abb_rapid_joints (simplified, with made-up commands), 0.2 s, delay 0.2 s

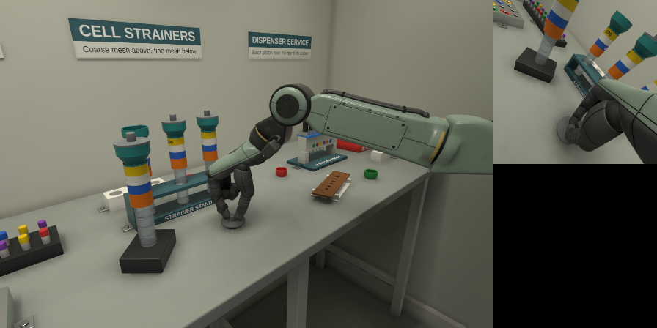R joints -53 -6 110 2 -66 -3, 336 377 30, 0 0 -100, 56 83 0, 0, tips 19 41 149, 22 68 150, 8 52 86, -13 48 76. Torso joints 712. Base. Camera -181 452 320, 92 -20 -33, -22 -98 -3
MoveAbsJ [-52.6,-6.4,109.7,1.9,-66.4,-3.3], v10, fine, tool0;
g_MoveTo 0.0;
Set_thumb [19.2,41.1,148.5];
Set_index [21.6,68.1,150.3];
Set_middle [8.2,51.6,85.9];
Set_ring [-13.3,48.3,76.2];
Set_torso [711.8];
Set_base [0.0,0.0,0.0];

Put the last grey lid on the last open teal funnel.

MoveAbsJ [-53.3,-4.7,116.5,0.9,-74.8,-1.6], v200, fine, tool0;
Set_thumb [20.1,47.9,146.6];
Set_index [22.7,61.3,148.1];
Set_middle [8.3,52.1,79.4];
Set_ring [-13.3,48.9,71.1];
